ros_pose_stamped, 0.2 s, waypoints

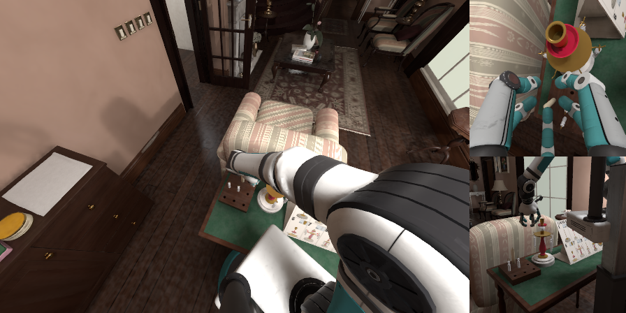R 320 381 1056, 50 -12 -86, -78 37 -51, 42, tips 0 -31 147, 30 -9 147, 15 21 147, -18 25 147, -25 -8 146. Base. Camera -8 238 1705, 41 38 -83, 69 -73 0
pose: {position: {x: 0.3199, y: 0.3808, z: 1.0555}, orientation: {x: -0.525, y: 0.808, z: -0.195, w: 0.184}}
gripper: {position: 0.0424}
thumb: {thumb_x: 0.0000, thumb_y: -0.0305, thumb_z: 0.1468}
index: {index_x: 0.0296, index_y: -0.0090, index_z: 0.1468}
middle: {middle_x: 0.0154, middle_y: 0.0212, middle_z: 0.1466}
ring: {ring_x: -0.0182, ring_y: 0.0250, ring_z: 0.1466}
little: {little_x: -0.0251, little_y: -0.0082, little_z: 0.1464}
base: {forward: 0.0000, left: 0.0000, turn_left: 0.000}

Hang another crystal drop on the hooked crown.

pose: {position: {x: 0.3165, y: 0.3939, z: 1.0463}, orientation: {x: -0.582, y: 0.760, z: -0.214, w: 0.196}}
thumb: {thumb_x: 0.0000, thumb_y: -0.0313, thumb_z: 0.1467}
index: {index_x: 0.0291, index_y: -0.0088, index_z: 0.1460}
middle: {middle_x: 0.0157, middle_y: 0.0213, middle_z: 0.1464}
ring: {ring_x: -0.0185, ring_y: 0.0253, ring_z: 0.1459}
little: {little_x: -0.0255, little_y: -0.0083, little_z: 0.1465}
base: {forward: -0.0001, left: -0.0001, turn_left: 0.000}
